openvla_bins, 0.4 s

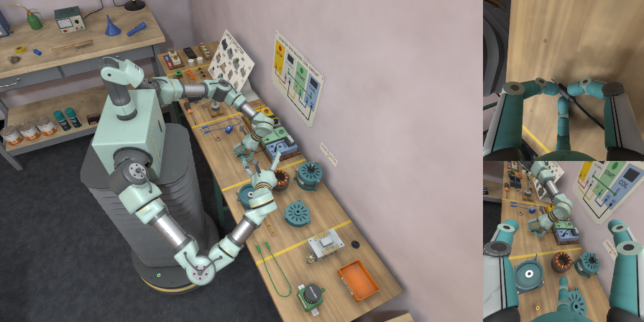R 90 17 1159, 9 -52 85, 99 17 0, 142, tips 0 -82 147, 71 41 147, -71 41 147. L -10 -29 1573, -53 60 60, 26 -56 79, 16, tips 0 15 132, 14 -8 133, -14 -8 132. Base. Camera 1220, 0 -62 -78

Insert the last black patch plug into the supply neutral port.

128 128 128 128 128 128 255 128 128 128 128 128 128 128 128 128 128 128 128 128 128 128 0 128 127 127 125 130 126 131 129 126 128 128 128
